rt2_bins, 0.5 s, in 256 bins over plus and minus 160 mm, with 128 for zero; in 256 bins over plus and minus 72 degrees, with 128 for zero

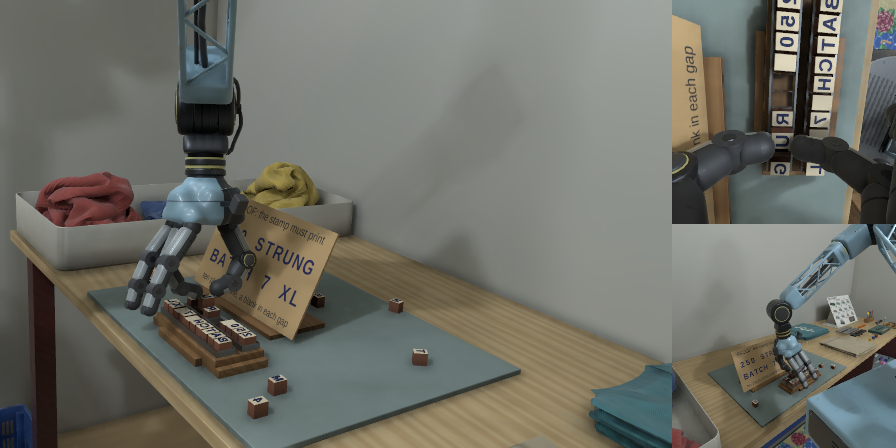R 533 61 66, -2 -22 -98, -97 -24 7, 12, tips 0 -20 158, 30 100 174, 0 15 160, -30 99 174. Base. Camera 288 -922 443, 40 88 -25, 92 -39 8

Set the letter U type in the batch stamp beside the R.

0 128 128 123 128 128 128 255 128 128 128 128 128 128 128 128 128 128 128 128 128 128 128
